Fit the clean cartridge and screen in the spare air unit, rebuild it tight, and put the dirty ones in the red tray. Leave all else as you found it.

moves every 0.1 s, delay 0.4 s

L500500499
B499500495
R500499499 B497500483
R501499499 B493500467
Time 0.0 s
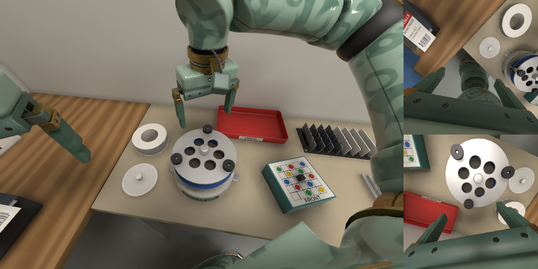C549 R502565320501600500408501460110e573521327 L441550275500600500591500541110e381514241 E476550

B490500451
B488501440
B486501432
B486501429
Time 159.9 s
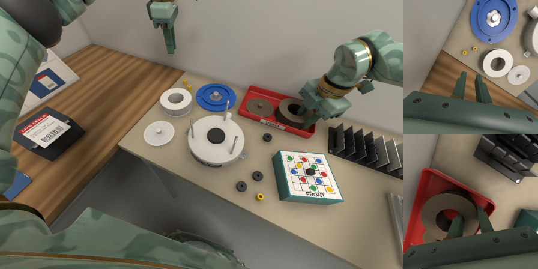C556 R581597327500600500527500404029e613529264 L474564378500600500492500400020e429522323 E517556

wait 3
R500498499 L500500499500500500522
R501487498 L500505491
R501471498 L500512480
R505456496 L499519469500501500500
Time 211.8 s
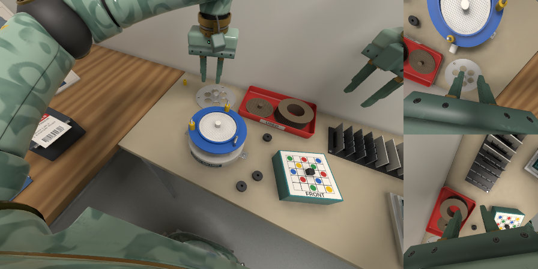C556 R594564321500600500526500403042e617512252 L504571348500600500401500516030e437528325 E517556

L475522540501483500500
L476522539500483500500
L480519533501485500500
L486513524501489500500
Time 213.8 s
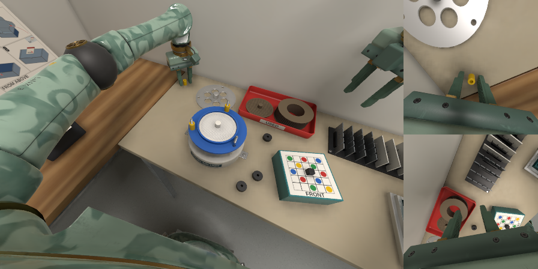C556 R594564321500600500526500403042e617512252 L481602385500600500408500461030e442545325 E517556

L499499500
hold
hold
L502486495500499500500
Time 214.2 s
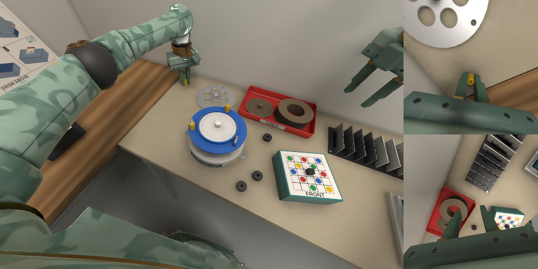C556 R594564321500600500526500403042e617512252 L482602385500600500408500461013e442545325 E517556

L505473489
L510471475500498499500
L515477462500497499500
L518481454499497500500e479487499
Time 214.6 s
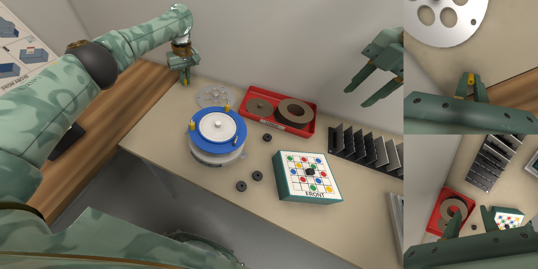C556 R594564321500600500526500403042e617512252 L481602385500600500408500461013e442545325 E517556

L520483452499496500500e485484499
L520484452499496500500
L520484452499496500500
L520484452499497500500
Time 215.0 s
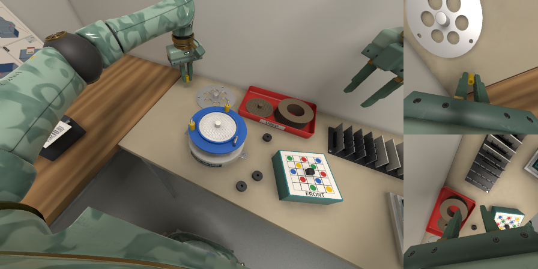C556 R594564321500600500526500403042e617512252 L485591376500600501409501458013e434541325 E517556

L521483451499497500500
L521483451499496500500
L521483451499496500500
L521483451499496500500
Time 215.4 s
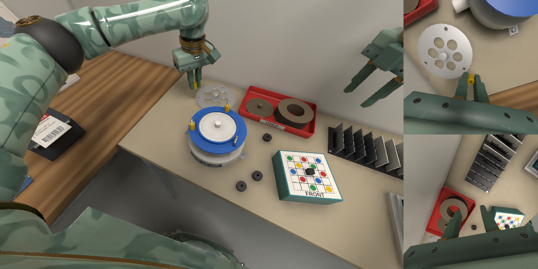C556 R594565321500600500526500403042e617512252 L494584356500600501412501453013e429534324 E517556

L521483452499496500500
L521483451499496500500
L521483451499497500500
L521483451499497500500
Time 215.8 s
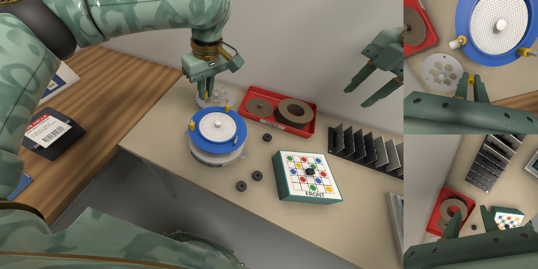C556 R594565321500600500526500403042e617512252 L502578336500600501414501449013e431526324 E517556

L520484453499497500500
L517486461499497500500
L512490471500498499500
L506494484500499499500
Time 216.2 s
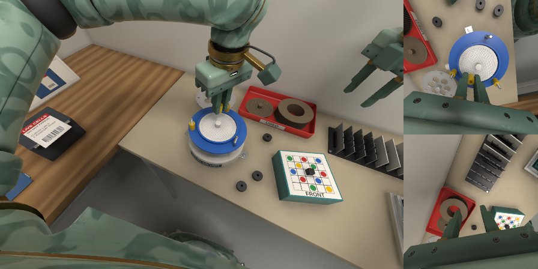C556 R594565321500600500526500403042e617512252 L511570315500600501417500444013e440517323 E517556

L502498494
hold
hold
L500509499
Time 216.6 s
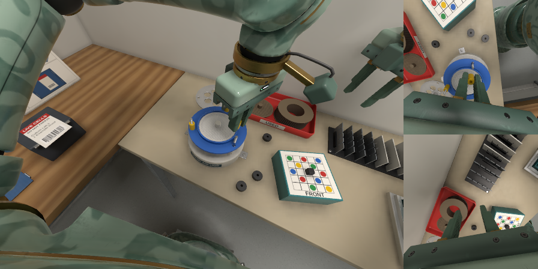C556 R594565321500600500526500403042e617512252 L517565300500600501419500441013e449508320 E517556

L500518499
L500519500
L500513500
L500506499
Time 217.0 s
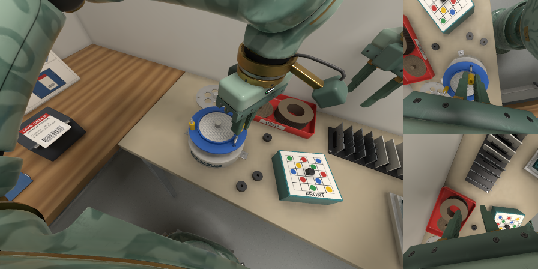C556 R594565321500600500526500403042e617512252 L518564298500600500420500441013e450508319 E517556

hold
hold
hold
L500507500
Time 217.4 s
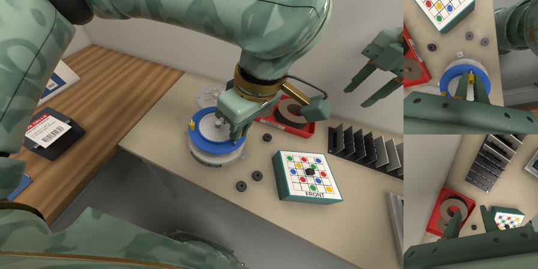C556 R594565321500600500526500403042e617512252 L519571298500600500420500441013e450512321 E517556

L500514500
L500516500
L500514500
L500512500
L499515500
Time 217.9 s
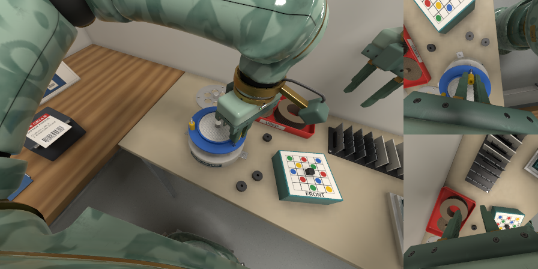C556 R594564321500600500526500403042e617512252 L519572298500600500420501441013e451513321 E517556

L499516500499500501500
L499514500499500501500
hold
hold
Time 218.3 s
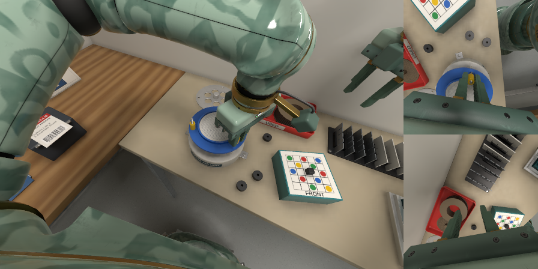C555 R595564321500600500526500403042e617512253 L519577298501600501419501441013e451516322 E517556

hold
L499508500
L500505500
L499503500
L499502499
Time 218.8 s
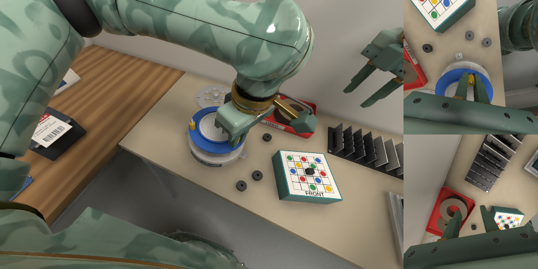C555 R595565321500600500526500403042e617512253 L519578298500600500420501440013e451517323 E517556

hold
L498502500
L498501501
L500501501
